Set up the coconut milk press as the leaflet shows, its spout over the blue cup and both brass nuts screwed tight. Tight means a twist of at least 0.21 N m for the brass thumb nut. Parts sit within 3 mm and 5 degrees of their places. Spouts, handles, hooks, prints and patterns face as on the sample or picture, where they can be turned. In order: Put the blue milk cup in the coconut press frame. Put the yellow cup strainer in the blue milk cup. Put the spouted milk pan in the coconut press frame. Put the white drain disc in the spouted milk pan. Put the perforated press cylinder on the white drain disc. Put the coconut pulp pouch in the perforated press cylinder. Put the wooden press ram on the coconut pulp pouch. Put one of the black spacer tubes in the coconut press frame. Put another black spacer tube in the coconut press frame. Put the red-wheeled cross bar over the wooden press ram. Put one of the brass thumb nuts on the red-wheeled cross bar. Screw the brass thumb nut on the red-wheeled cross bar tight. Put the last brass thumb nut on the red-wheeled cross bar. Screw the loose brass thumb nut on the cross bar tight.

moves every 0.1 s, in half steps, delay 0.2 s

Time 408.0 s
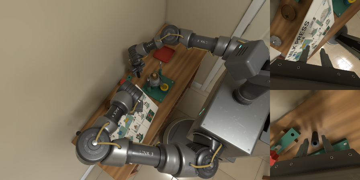C565 R476777409500600500579500561044e531677408 L475718317500600500599500487035e454627263

hold
hold
R502498499500500500475
R502500499
hold
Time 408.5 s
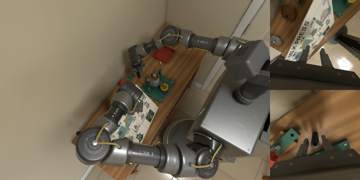C565 R476777409500600500579500561044e531677408 L475718317500600500599500487035e454627263

hold
R500500500
hold
R500500500500500500493
R500500500500500500504
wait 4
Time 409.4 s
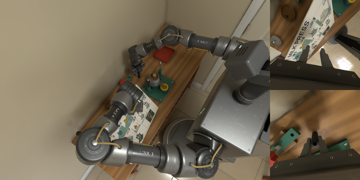C565 R476777409500600500579500561023e531677408 L475718317500600500599500487035e454627263

R502484499
R504464499
R515436496
R528414492
R541404486
R550402481
